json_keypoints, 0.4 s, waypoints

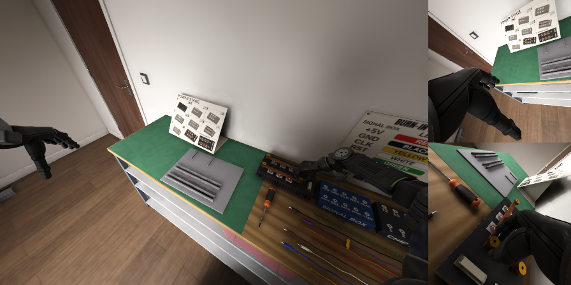R 494 -484 80, 0 0 -100, 58 82 0, 23, tips 12 21 104, 21 56 105, 5 58 105, -8 34 54, -18 33 48. L 426 331 404, 0 0 -100, -100 0 0, 81, tips 13 10 103, 18 -89 104, 3 -90 105, -11 -90 102, -24 -88 86. Base. Camera 137 -11 663, 75 -10 -65, -13 -99 0
{"right": {"points": [493.2, -484.0, 200.3, 481.2, -501.6, 80.2, 506.2, -466.2, 80.3], "thumb": [11.8, 20.9, 104.3], "index": [21.1, 56.0, 104.8], "middle": [5.2, 57.7, 105.3], "ring": [-8.3, 33.6, 53.6], "little": [-17.8, 32.8, 48.1]}, "left": {"points": [426.4, 330.8, 523.7, 375.6, 330.9, 403.9, 476.2, 330.9, 403.5], "thumb": [12.6, 10.4, 103.3], "index": [17.7, -89.0, 104.3], "middle": [3.3, -89.5, 105.3], "ring": [-10.5, -90.1, 102.1], "little": [-23.7, -87.9, 85.7]}, "base": [0.0, 0.0, 0.000]}

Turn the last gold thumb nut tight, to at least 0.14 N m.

{"right": {"points": [493.8, -484.2, 212.3, 481.0, -501.5, 92.2, 506.4, -466.3, 92.3], "thumb": [11.5, 20.9, 104.3], "index": [20.9, 56.3, 104.9], "middle": [5.2, 57.8, 105.3], "ring": [-8.3, 33.6, 55.0], "little": [-18.0, 33.1, 47.7]}, "left": {"points": [424.5, 330.0, 524.0, 374.0, 330.0, 404.1, 474.6, 330.0, 403.9]}, "base": [0.6, 0.2, 0.000]}
